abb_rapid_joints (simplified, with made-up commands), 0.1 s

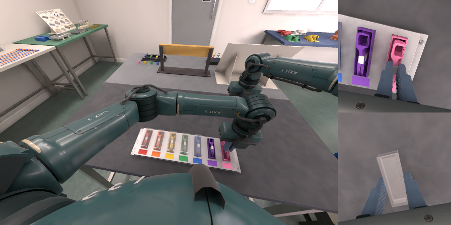R joints 97 25 -110 63 -76 78 32, 587 -191 78, -1 0 -100, 6 -100 0, 30. L joints 75 -11 -86 77 -107 94 91, 377 -151 47, 2 0 -100, 6 -100 0, 8. Torso joints 391. Base. Head 13 46. Camera 108 18 470, 68 16 -72, 22 -97 0
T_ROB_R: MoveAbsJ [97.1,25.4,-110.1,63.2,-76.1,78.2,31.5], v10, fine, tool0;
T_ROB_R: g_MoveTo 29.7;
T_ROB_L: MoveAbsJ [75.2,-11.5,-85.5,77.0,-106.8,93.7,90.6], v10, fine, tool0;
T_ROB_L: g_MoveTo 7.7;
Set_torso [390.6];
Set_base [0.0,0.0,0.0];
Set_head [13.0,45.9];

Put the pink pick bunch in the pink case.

T_ROB_R: g_MoveTo 20.7;
T_ROB_L: MoveAbsJ [74.5,-11.4,-86.2,76.5,-107.4,92.9,90.3], v60, fine, tool0;
T_ROB_L: g_MoveTo 0.0;
Set_base [0.2,0.3,0.0];
